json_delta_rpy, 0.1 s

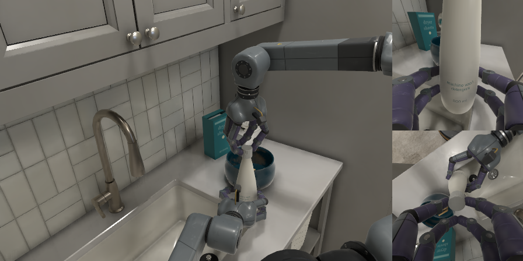R 651 174 1176, 12 4 -99, -29 96 0, 25, tips 21 -23 174, 22 21 175, -22 6 175, -22 -6 175. L 624 172 986, 86 -39 -34, -41 -91 0, 64, tips 22 44 175, 22 -40 176, -22 -44 176, -22 47 175. Camera -150 356 1678, 88 -4 -48, -9 -99 -7

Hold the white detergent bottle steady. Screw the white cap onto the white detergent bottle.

{"right": {"position": {"x": 0.5, "y": -1.1, "z": -0.1}, "rotation": {"roll": 0.1, "pitch": 0.1, "yaw": -3.5}, "grip": 0.07}, "left": {"grip": 0.33}}
